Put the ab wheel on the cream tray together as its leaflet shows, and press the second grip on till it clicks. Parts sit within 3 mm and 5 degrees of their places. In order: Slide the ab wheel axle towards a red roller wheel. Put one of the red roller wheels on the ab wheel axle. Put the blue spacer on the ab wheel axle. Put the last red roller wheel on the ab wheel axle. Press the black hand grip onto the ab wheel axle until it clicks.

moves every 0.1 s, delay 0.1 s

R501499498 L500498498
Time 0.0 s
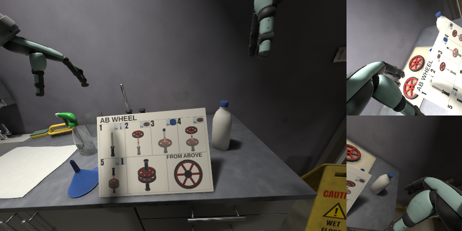C525 R532502307500600500543500590081t513490603i518589604m503590605e565489232 L423511327500600500457500410080t513510603i518411604m503410605e382528281 E526514

R500497498 L500497497
R500493497e497495499 L500493497e499494498
R500488496501500500500e497489497 L500488496501500500500e498488495
R500483495e496484496 L500483495e496483493
R500481496e495481497 L500480495e496478491
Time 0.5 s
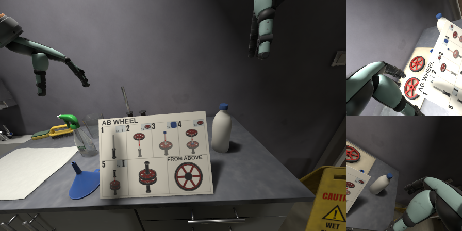C524 R533502308500600500543500590081t513490603i518589604m503590605e564490232 L424511328500600500457500410080t513510603i518411604m503410605e382528281 E526514

R500477497e493478497 L500477497e496473490
R500475498e492477497 L500474498e497470489
R501472499e490477498 L500472498e499468488
R502475499e492479498 L501475498e498470489
R501479499e495480498 L501478499e497474490
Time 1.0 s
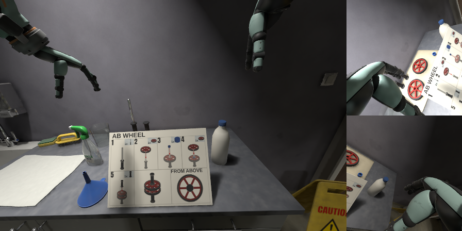C521 R537503315500600500543500590081t513490603i518589604m503590605e564492237 L427512335500600500457500410080t513510603i518411604m503410605e385527284 E526514

R501478499e494480498 L501477499e498473490
R501479499e495480498 L501478498e498474491
R501479498e496481498 L500479498e498475491
R501478498e495481499 L500478498e499474491
R500479499e495481499 L501478498e499475492
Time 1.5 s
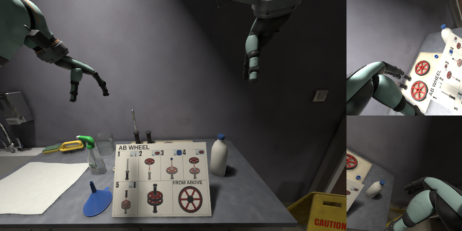C519 R540505321500600500543500590081t513490603i518589604m503590605e564494242 L431514342500600500456500410080t513510603i518411604m503410605e387525285 E526514

R501479499e495480499 L501478499e499474492
R501479499e496480499 L501479499e499474492
R501478498e496480499 L501478499e499474492
R501478498e495480500 L501477498e500473492
R501479499e496481500 L501478498e500474493
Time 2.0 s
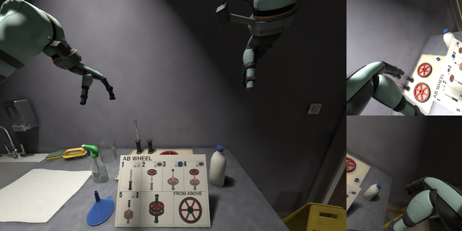C517 R543506327500600500543500590081t513490603i518589604m503590605e564496246 L433516348500600500456500410080t513510603i518411604m503410605e390523285 E526514

R501479499e496481500 L501479499e500475494
R501480499e497481500 L501479499e500476495
R501480499e497481500 L501479499e500476495
R501479499e497481500 L501479499e500476495
R501480499e497480500 L501479499e500476495
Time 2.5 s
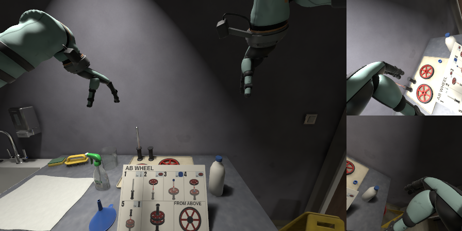C515 R544508331500600500544500590081t513490603i518589604m503590605e564498249 L435517352500600500456500410080t513510603i518411604m503410605e392521286 E526514

R501480498e497480500 L501478498e500475495
R501479498e497481500 L501479498e501476496
R502480499e497482501 L501480498e501477497
R502480499500500500500e498482501 L501480499500500500500e501477497
R501481499e499481501 L501480499e500477497
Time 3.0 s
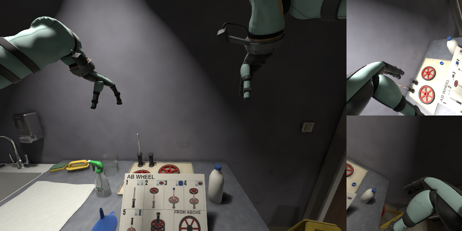C514 R546509333500600500544500590081t513490603i518589604m503590605e564498251 L437518354500600500456500410080t513510603i518411604m503410605e394519285 E526514

R501482498e500480500 L501481499e499478497
R501484498e502480499 L501484498e498481498
R501487498e502484500 L501488498e497485498
R501492498e500491501 L501491498e499490498
Le501496499
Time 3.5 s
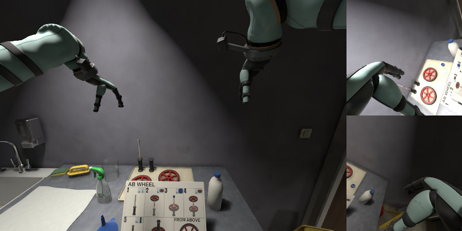C514 R546511335500600500543500590081t513490603i518589604m503590605e565499252 L437521356500600500456500410080t513510603i518411604m503410605e394518284 E526514

hold
hold
L500497498
hold
hold
B501500503
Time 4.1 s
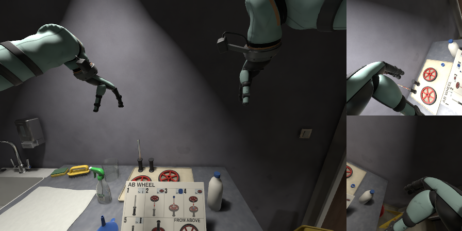C514 R546511335500600500543500590081t513490603i518589604m503590605e565498251 L437520355500600500456500410080t513510603i518411604m503410605e394518284 E526514

B502501509
B503502515
B504503520
B505503526
B506504532
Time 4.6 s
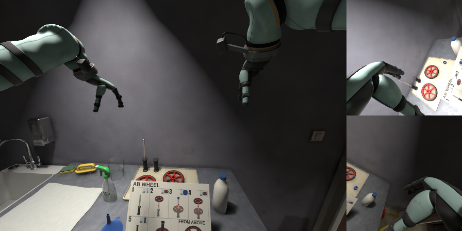C514 R546511335500600500543500590081t513490603i518589604m503590605e565498251 L437520356500600500456500410080t513510603i518411604m503410605e394518285 E526514

B507505538
B508506543
B509506547
R500498498 B510507552
B510508557
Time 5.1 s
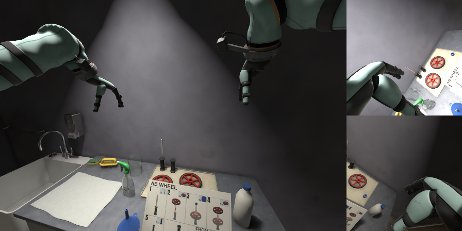C514 R546511335500600500543500590081t513490603i518589604m503590605e566498250 L437520356500600500456500410080t513510603i518411604m503410605e395518286 E526514

B511508561
B512508565
B513509569
B514510572
B514510574
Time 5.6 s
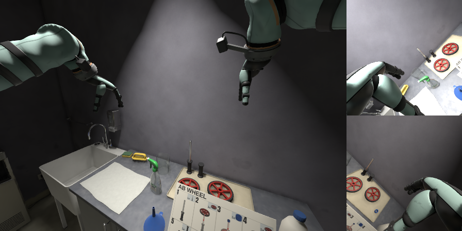C514 R546511335500600500543500590081t513490603i518589604m503590605e566498249 L437520356500600500456500410080t513510603i518411604m503410605e395518286 E526514

B514511577
B515511580
B515511582
B515511583
B515512584
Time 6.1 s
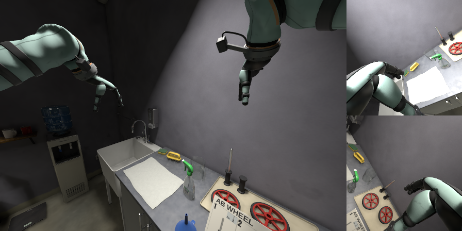C514 R546511335500600500543500590081t513490603i518589604m503590605e566498248 L437520355500600500456500410080t513510603i518411604m503410605e396518286 E526514

L501498497 B516512584
B516511584
B515511584
B515512584
B515511583
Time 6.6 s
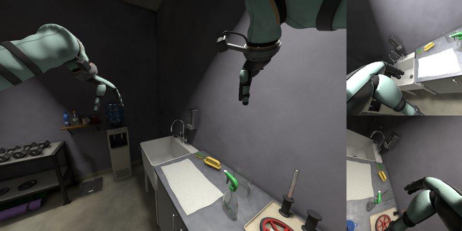C514 R546511335500600500544500590081t513490603i518589604m503590605e566498248 L437520355500600500456500410080t513510603i518411604m503410605e396518286 E526514

B515511581
B515511579
B514510577
B514510574
B513510571
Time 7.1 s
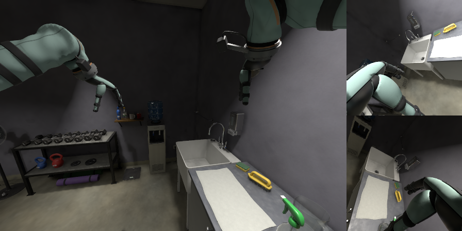C514 R546511335500600500544500590081t513490603i518589604m503590605e566498248 L437520355500600500456500410080t513510603i518411604m503410605e396518286 E526514

B513509568
B512508564
B511508560
B510508556
B510507551
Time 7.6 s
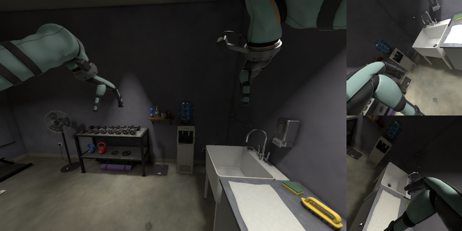C514 R546511335500600500544500590081t513490603i518589604m503590605e566498249 L437520355500600500456500410080t513510603i518411604m503410605e395518285 E526514

B509506546
B508505542
B507505536
B506504530
B504503525
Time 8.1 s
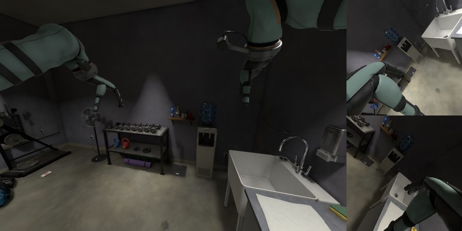C514 R546511335500600500544500590081t513490603i518589604m503590605e566498250 L437520355500600500456500410080t513510603i518411604m503410605e395517284 E526514

B503502520
B503502514
B502501507
hold
hold
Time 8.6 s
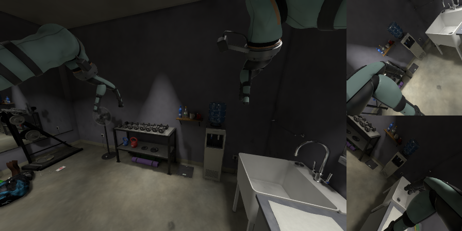C514 R546511335500600500544500590081t513490603i518589604m503590605e566498251 L437520355500600500456500410080t513510603i518411604m503410605e394517284 E526514

hold
hold
hold
hold
hold
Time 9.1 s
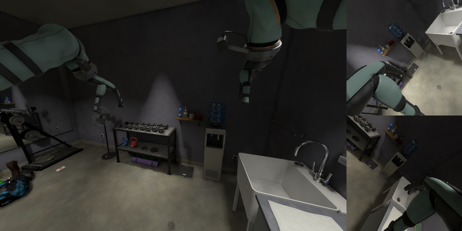C514 R546511335500600500543500590081t513490603i518589604m503590605e565498252 L437520355500600500456500410080t513510603i518411604m503410605e394517284 E526514

hold
hold
hold
E491502
E471505
E444510
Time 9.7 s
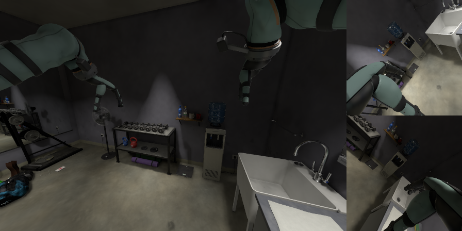C514 R546511335500600500543500590081t513490603i518589604m503590605e565498252 L436520355500600500457500410080t513510603i518411604m503410605e394517283 E526514

E415515
E389520
E366525
E349528
E338530
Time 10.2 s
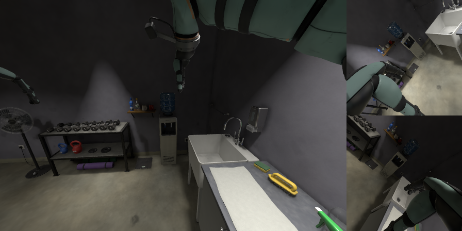C519 R492509346500600500497500600081t513490603i518589604m503590605e546496280 L385518314500600500502500400080t513510603i518411604m503410605e380515231 E499519

E334530
E336530
E345528
E361525
E383521
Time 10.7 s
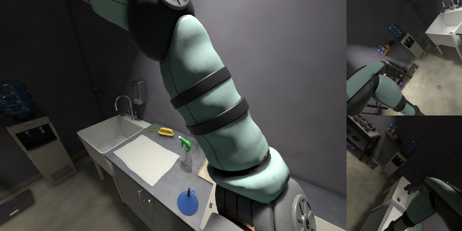C528 R401505299500600500421500561081t513490603i518589604m503590605e486492300 L358515196500600500579500439080t513510603i518411604m503410605e419512139 E448528

E410516
E440511
hold
hold
hold
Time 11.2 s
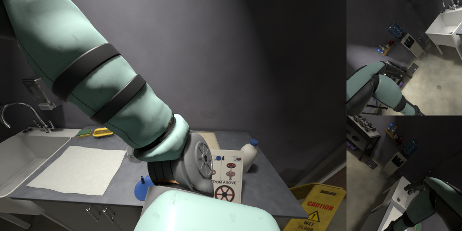C533 R379504248500600500402500518081t513490603i518589604m503590605e454490288 L388513137500600500598500482080t513510603i518411604m503410605e468510114 E421533

hold
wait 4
Ri498500500m500490501
Ri497500500m500463490
Ri496500500m501450470
Rm502461461
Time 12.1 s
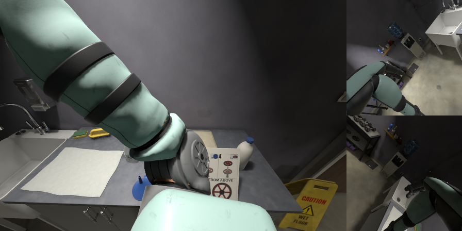C533 R379503246500600500401500517076t513490603i516589604m503567602e453490287 L389513135500600500599500483080t513510603i518411604m503410605e470510114 E420533

Ri498500500m502481469
Rm501495485
Rm500498494
Rm500499496
R501499502
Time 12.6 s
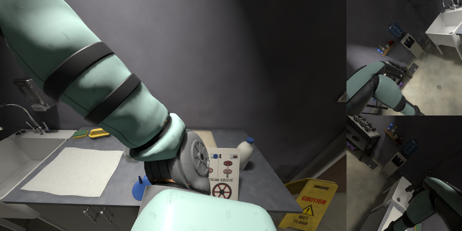C533 R379503246500600500401500517061t513489603i513589604m505537565e453490287 L389513135500600500599500483080t513510603i518411604m503410605e470510114 E420533

R499503505498499499500m500500498
R494510511494498497500
R487519519489496495500e490510525
R482528528484495494500e488516536
R480535535478496493500e487523547
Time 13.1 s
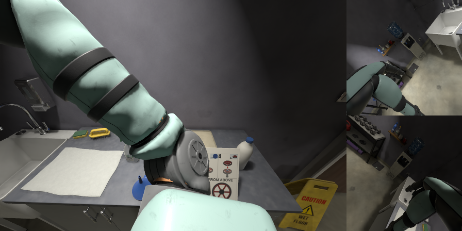C533 R374510251506599489401507512061t513489603i513589604m505537563e450493294 L389513135500600500599500483080t513510603i518411604m503410605e470510114 E420533

R480541542473498493500e488531556
R482544549468500493500e494538563
R486547556463505494500e503546568
R491547565460511496500e515551570
R498546575458518498500e529554569
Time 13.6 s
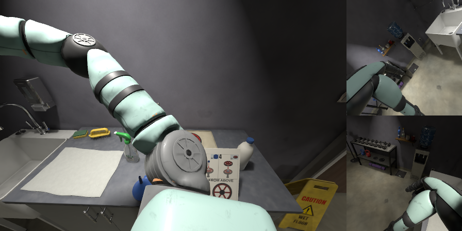C533 R364534274515575436403523504061t513489603i513589604m505537563e447511325 L389513135500600500599500483080t513510603i518411604m503410605e471510113 E420533

R505545586459526498500e543551563
R513544597461533498500e556546554
R523544605465539498500e567537543
R536544609470544497500e574526531
R549543609476546495500e576512518
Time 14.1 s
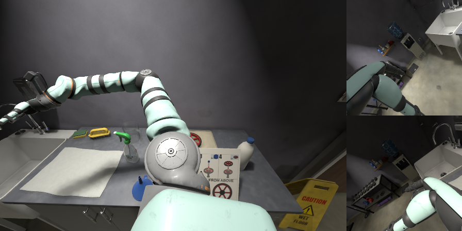C533 R368557324465515408417540538061t513489603i513589604m505537563e473536356 L389512135500600500599500483080t513510603i518411604m503410605e470510113 E420533

R560541603483547492500
R570537593489547490500
R576531580493544489500
R579524567497540488500
R576518552500536487500e533469478
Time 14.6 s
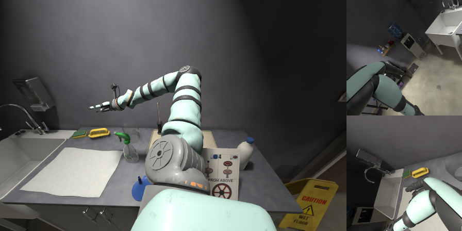C533 R402577378407507465477563574061t513489603i513589604m505537563e510533358 L389512135500600500599500483080t513510603i518411604m503410605e469510113 E420533

R569512539502531488500e524470478
R560507528503525489500e514473479
R546503518503519490500e507477482
R532501511502513492500
R517499505501507495500
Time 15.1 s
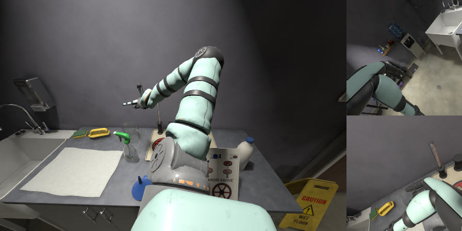C533 R435583398405527514528559576061t513489603i513589604m505537563e522517347 L389512135500600500599500483080t513510603i518411604m503410605e469510113 E420533

R505499502501503498500
hold
hold
R500499499
R501499500t500503501i500498501
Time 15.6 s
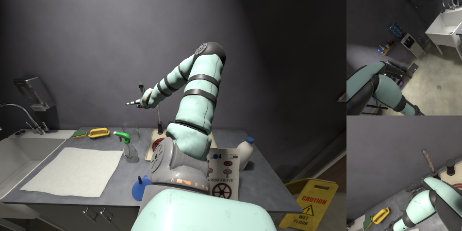C533 R438583399406530518533557575061t513489603i513589604m505537563e522515345 L389512135500600500599500483080t513510603i518411604m503410605e470510113 E420533

R504501503501500499500t500508501i500492501
R509504507502501498500t500511501i500489501
R517510515504503495500t500512500i500489500
R525514522507505492500t500511500i500488500
R529517526509506489500t500512500i500487500
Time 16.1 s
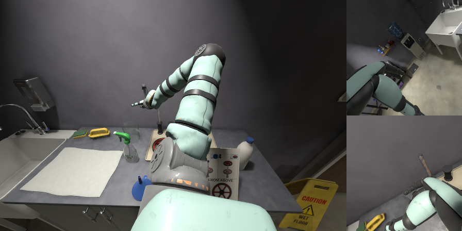C533 R443587404409534522538551577043t513502604i513577605m505537563e522516345 L389512135500600500599500483080t513510603i518411604m503410605e469510114 E420533

R531518528511506487500t500506500i500494500
R531517528511507487500t501519498i501482498m500500498
R530516527511507487500t500503500i500497500m500499500
R530516528512507486500t499502500m500500501
R530516530512507487500t499496501m500500501
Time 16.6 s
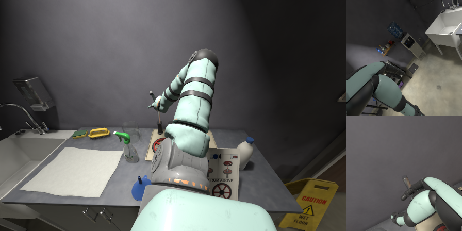C533 R460597420422548540556524579019t513517604i514561605m505536562e519519349 L389512135500600500599500483080t513510603i518411604m503410605e469510113 E420533

R528514531510507488500i499503500
R525512530508506490500
R517508523506504493500
R510504514504503496500
R505501506
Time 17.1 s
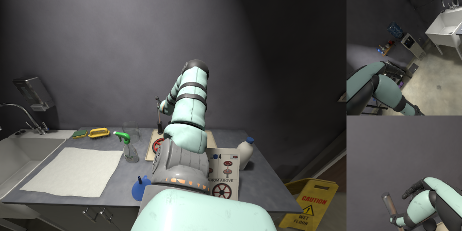C533 R473604435435553555565502576025t512513605i513565605m505537563e515527354 L389512135500600500599500483080t513510603i518411604m503410605e469510113 E420533

hold
hold
hold
R500498499
hold
R500497499
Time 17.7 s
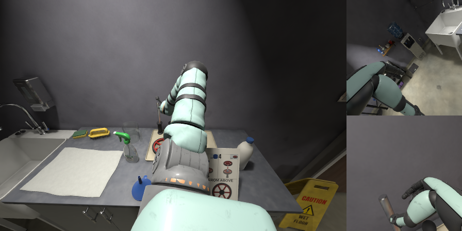C533 R474605436436553556566501575025t512513605i513565605m505537563e514528355 L389512135500600500599500483080t513510603i518411604m503410605e469510113 E420533

hold
hold
R500498499
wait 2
R496501503
R492504507
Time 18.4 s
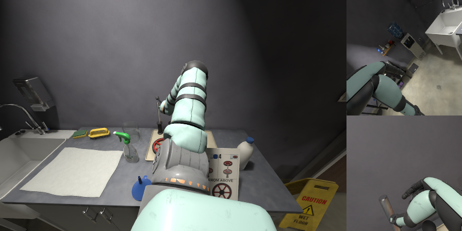C533 R474604436436553556566501575025t512513605i513565605m505537563e514528355 L389512135500600500599500483080t513510603i518411604m503410605e469510113 E420533

R489505509501500500500
R488505509t500504499i500498500
R490504508t500506499i500495500
R492503506t500506500
R495501503t500504500i500496500
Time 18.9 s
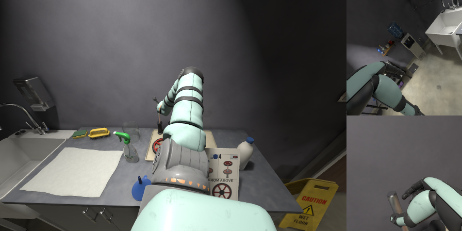C533 R469608441436553556566500575021t513516604i513564605m505537563e512534358 L389512135500600500599500483080t513510603i518411604m503410605e469510113 E420533

Rt500503500i500496500
Rt500504500i500496500
Ri500496500
Rt500504500i500496500
Rt500504500i500496500
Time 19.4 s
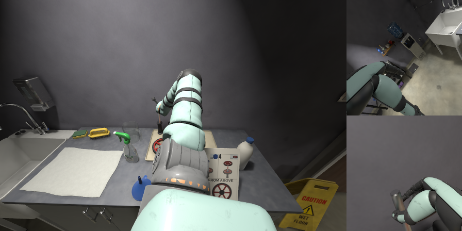C533 R468608442436553556566500575013t513522604i513558605m505536562e511535359 L389512135500600500599500483080t513510603i518411604m503410605e469510113 E420533

Rt500504500i500496500
Rt500504500i500496500
Rt500499500
Rt500507498i501493498m500500499
Rt501514495i502487495m500500497
R500496499t502521492i503482492
R500493499i503483493m500500497
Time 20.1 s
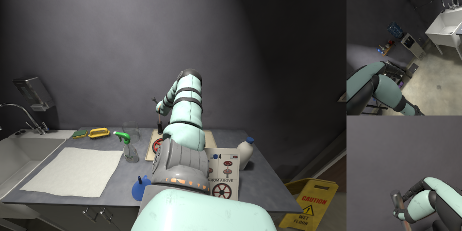C533 R468608442436553556566500575006t513526604i513552605m505537561e511535359 L389512135500600500599500483080t513510603i518411604m503410605e469510113 E420533

R499491497500501500500i503482493m500500497
R497491494
R495492490500501500500t503519493m500500497
R494495487500501500500
R493496487500502500500
